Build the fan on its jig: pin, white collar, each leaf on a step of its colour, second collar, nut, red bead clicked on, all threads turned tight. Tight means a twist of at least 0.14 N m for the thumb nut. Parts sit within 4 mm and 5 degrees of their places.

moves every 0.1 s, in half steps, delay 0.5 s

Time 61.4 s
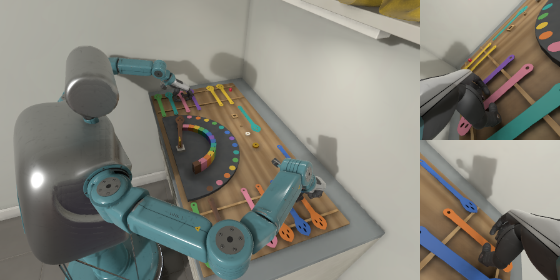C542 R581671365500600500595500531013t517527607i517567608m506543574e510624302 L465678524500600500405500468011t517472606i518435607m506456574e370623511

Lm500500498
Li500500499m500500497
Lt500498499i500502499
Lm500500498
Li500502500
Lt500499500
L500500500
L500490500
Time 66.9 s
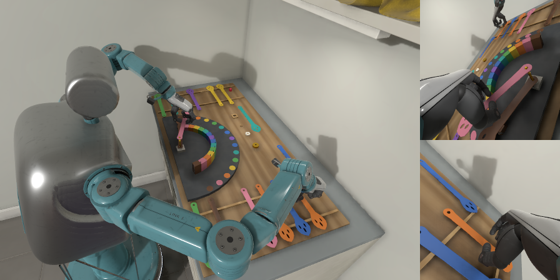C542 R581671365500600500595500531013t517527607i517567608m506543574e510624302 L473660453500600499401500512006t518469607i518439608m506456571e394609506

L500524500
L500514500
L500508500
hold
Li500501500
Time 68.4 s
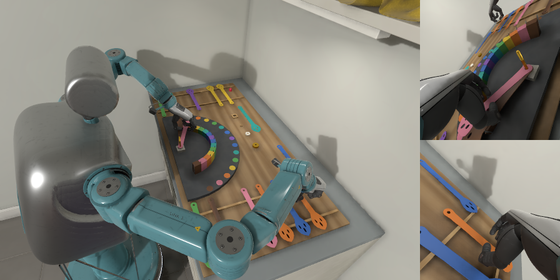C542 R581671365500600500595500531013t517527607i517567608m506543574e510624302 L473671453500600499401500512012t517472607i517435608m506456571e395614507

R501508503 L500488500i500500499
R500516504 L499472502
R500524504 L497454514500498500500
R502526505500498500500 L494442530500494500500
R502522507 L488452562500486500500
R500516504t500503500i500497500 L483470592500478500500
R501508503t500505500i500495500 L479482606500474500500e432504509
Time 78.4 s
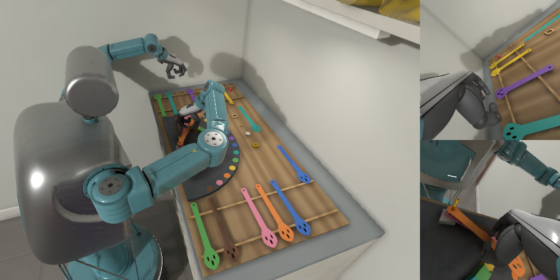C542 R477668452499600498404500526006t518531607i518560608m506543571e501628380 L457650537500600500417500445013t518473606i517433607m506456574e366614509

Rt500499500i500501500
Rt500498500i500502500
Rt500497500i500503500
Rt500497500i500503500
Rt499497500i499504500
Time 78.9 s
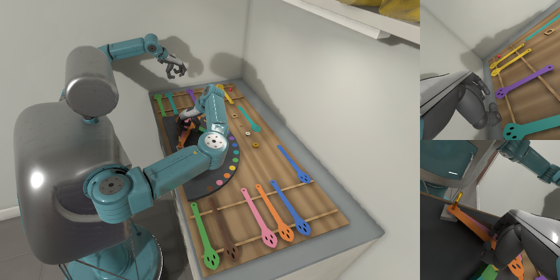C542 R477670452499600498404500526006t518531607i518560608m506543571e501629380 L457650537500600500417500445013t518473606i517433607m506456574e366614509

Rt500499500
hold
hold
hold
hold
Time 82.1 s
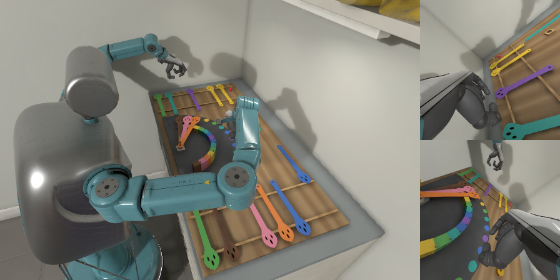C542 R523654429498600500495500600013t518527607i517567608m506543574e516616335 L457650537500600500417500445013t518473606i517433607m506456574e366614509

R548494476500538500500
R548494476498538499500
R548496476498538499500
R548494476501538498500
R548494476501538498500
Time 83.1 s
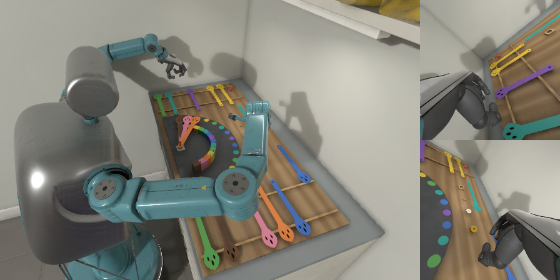C542 R549651417500600501560499580013t518527607i517567608m506543574e515611327 L457650537500600500417500445013t518473606i517433607m506456574e366614509

R516500491501512498500
hold
R503500499498502499500
hold
R499498502500500500500
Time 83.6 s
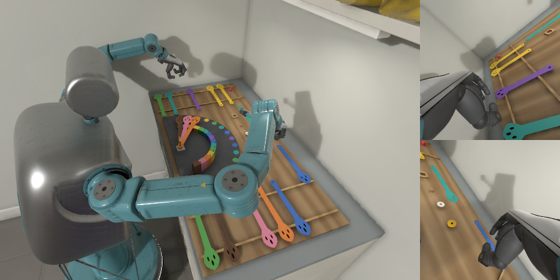C542 R561650411499600500581500558013t518527607i517567608m506543574e515610329 L457650537500600500417500445013t518473606i517433607m506456574e366614509

hold
hold
B500500495
B500499482
R501502498 B500498464
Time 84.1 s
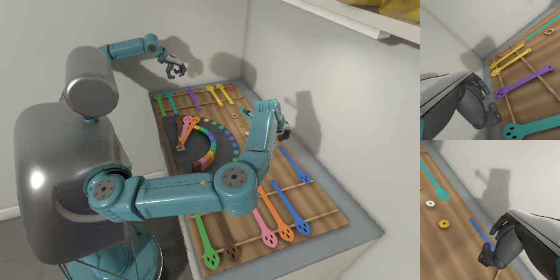C542 R562650411500600500583500555013t518527607i517567608m506543574e515609329 L457650537500600500417500445013t518473606i517433607m506456574e366614509

B499498450
B499498442
B499498442
B500498449
B500498463
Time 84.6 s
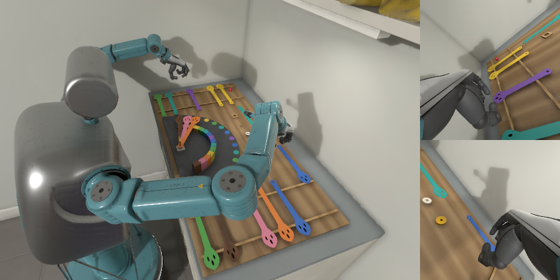C542 R563649404500600500585500552013t518527607i517567608m506543574e514609326 L463650534500600500415500448013t518473606i517433607m506456574e370614509

B500499482
hold
hold
hold
hold
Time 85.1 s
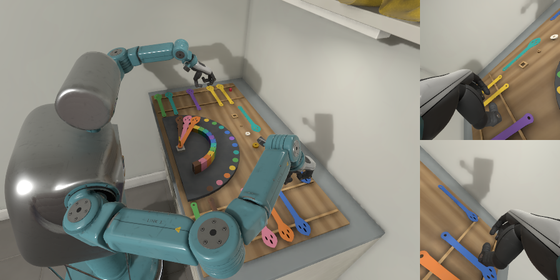C542 R568650362500600500595500533013t518527607i517567608m506543574e502609295 L498650511500600500406500467013t518473606i517433607m506456574e403614507

hold
hold
R500512500 L502506507
R498526499 L505512515
R499548497 L510522528
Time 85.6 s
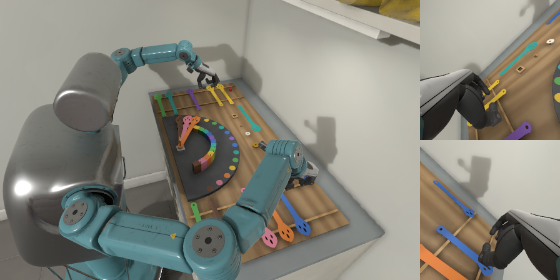C542 R568650361500600500595500532013t518527607i517567608m506543574e501609295 L498650510500600500405500468013t518473606i517433607m506456574e404614507

R499564497 L516532541
R497572497 L520542553
R497570497 L522550563
R498554499500502500500e500516496 L524552570
R498534499 L525552568501502498500
R498514499 L520544558
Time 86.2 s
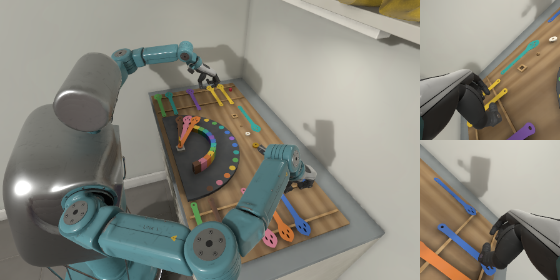C542 R567657361500600500595500532013t518527607i517567608m506543574e502613293 L500653515500600500405500468013t518473606i517433607m506456574e406615507

L516536547
L513524533
L506516522
R500500500 L503508510
L501502503
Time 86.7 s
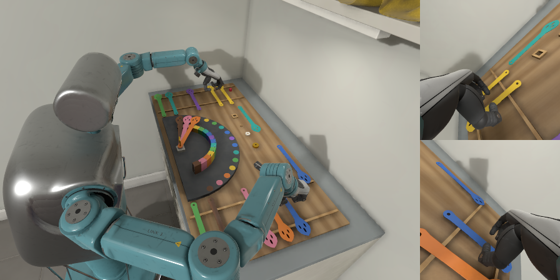C542 R567671361500600500595500531013t518527607i517567608m506543574e502618292 L506666532500600500405500469013t518473606i517433607m506456574e415620505

hold
hold
hold
L499508502
L501516503
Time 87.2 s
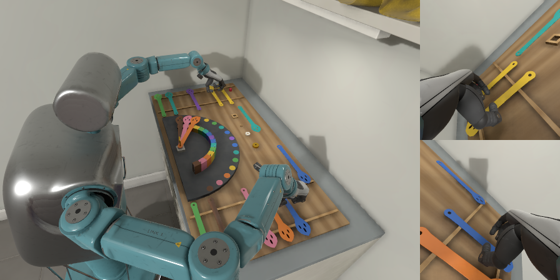C542 R567671360500600500595500531013t518527607i517567608m506543574e502618292 L508671538500600500405500469013t518473606i517433607m506456574e419622504

L500524500
L500526500
L499522502
L500516500
hold
L500502500
hold
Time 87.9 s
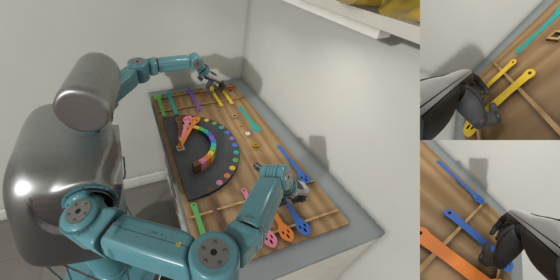C542 R567671360500600500595500531013t518527607i517567608m506543574e502618292 L508674538500600500405500469013t518473606i517433607m506456574e419623504

Lt500495500i500505500
hold
Li501505500
Li501505500
Li500502500
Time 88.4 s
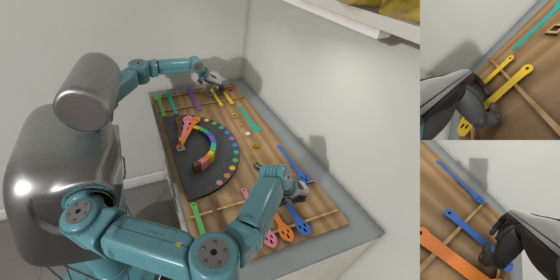C542 R567671360500600500595500531013t518527607i517567608m506543574e502618292 L508678538500600500405500469013t518473606i517433607m506456574e419625504

Lt500502499i500501499m500500499
Lm500500498
Lt500499499i500502499m500500497
Lt500499500
Lm500500498
hold
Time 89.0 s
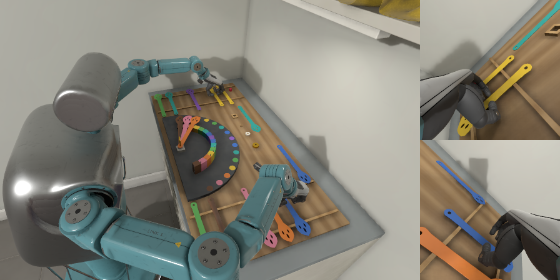C542 R567671360500600500595500531013t518527607i517567608m506543574e502618292 L508677538500600500405500469007t518469606i518439608m507456574e419625504

L500494500
L500482500
L500460496e497478501
L496440488500504500500e493466502
L490430466500510500500e476470506
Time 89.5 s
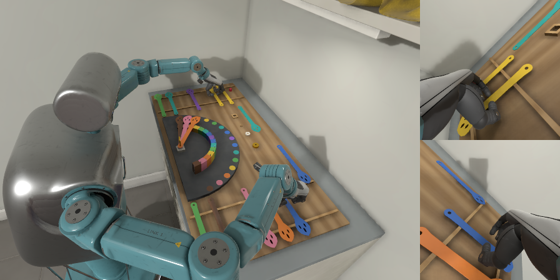C542 R567671360500600500595500531013t518527607i517567608m506543574e502618292 L508678538500600500405500469007t517469606i518439607m507456571e419625504

L481434434499516502500e460478510
L474444414499522502500e452482511
L471450405500526500500e449486510
L469458399498526499500e454488508
L470472396497526501500
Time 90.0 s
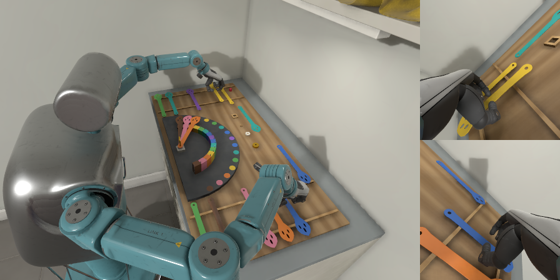C542 R567671360500600500595500531013t518527607i517567608m506543574e502618292 L508666535500600500404501472007t518469606i518439607m507456570e416619504

L471482394497528501500
L468490391499530502500
L468496391499530502500
L468500391497528501500
L470502391498528499500
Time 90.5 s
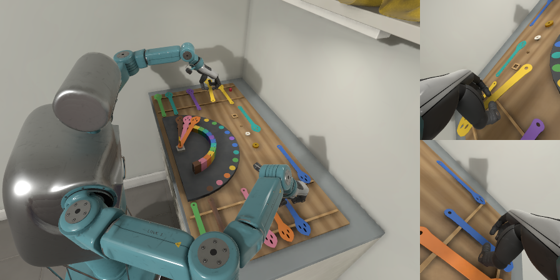C542 R567671360500600500595500531013t518527607i517567608m506543574e502618292 L500654510500600500400500493007t518469606i518439607m507456570e404616507

L470502391498528499500
L469502393497528501500e507492498
L470502396499528502500e512488498
L473500405499526502500e516488498
L477502422497522501500e516492498
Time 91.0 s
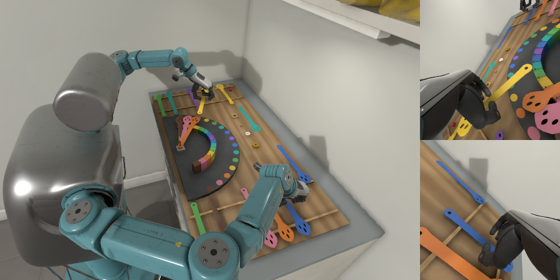C542 R567671360500600500595500531013t518527607i517567608m506543574e502618292 L491652481500600501402500520007t518469606i518439607m507456570e400617507

L482500441498516499500
L490500461500510500500
L494500478
L497502490497502501500
hold
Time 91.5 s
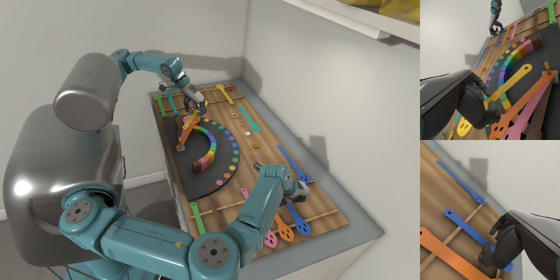C542 R567671360500600500595500531013t518527607i517567608m506543574e502618292 L484653456500600500409500542007t518469606i518439607m507456570e403614507

hold
hold
hold
hold
hold
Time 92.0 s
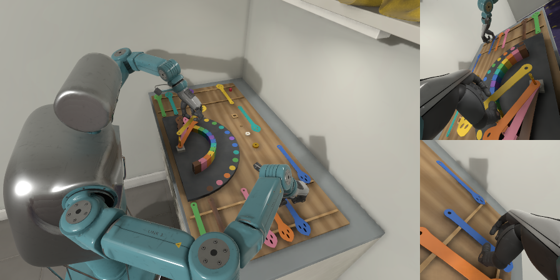C542 R567671360500600500595500531013t518527607i517567608m506543574e502618292 L482653450500600499411500547007t518469606i518439607m507456570e405614506

L500504500
L500510500
L500516500500502500500
L499518502
L499514502
L500510500
L500508500
L500506500
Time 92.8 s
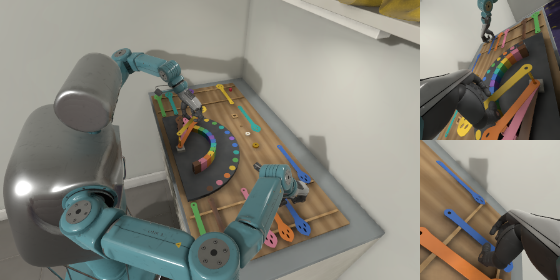C542 R567671360500600500595500531013t518527607i517567608m506543574e502618292 L482655450500600499412500547007t518469606i518439607m507456570e405615507

L500508500
L500510500
hold
L500502500500502500500
hold
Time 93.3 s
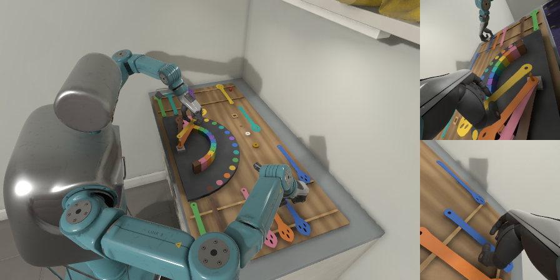C542 R567671360500600500595500531013t518527607i517567608m506543574e502618292 L482658450500600499412500547007t518469606i518439607m507456570e404616507

hold
hold
L500508500
L500518500
L500528500
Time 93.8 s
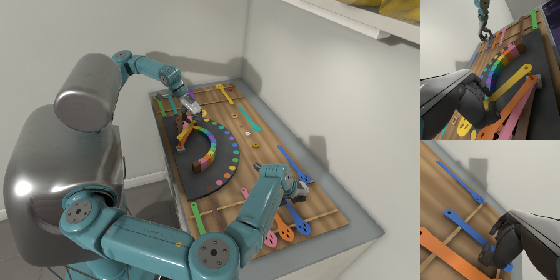C542 R567671360500600500595500531013t518527607i517567608m506543574e502618292 L482659450500600499412500548007t518469606i518439607m507456570e404616507

L500536500
L500536500
L500528500
L501520498
L500514500
L500508500
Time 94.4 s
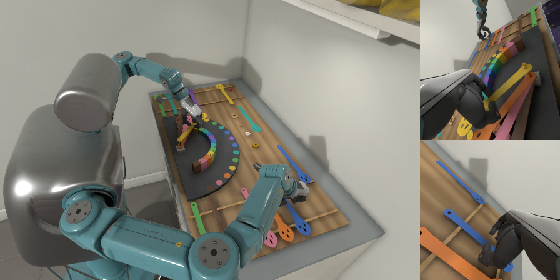C542 R567671360500600500595500531013t518527607i517567608m506543574e502618292 L482665450500600499412500548007t518469606i518439607m507456570e404618507

L500502500500498500500
Li500501500
Lt500501500i500499500
Lt500502500i500498500
Lt500503501i500497500
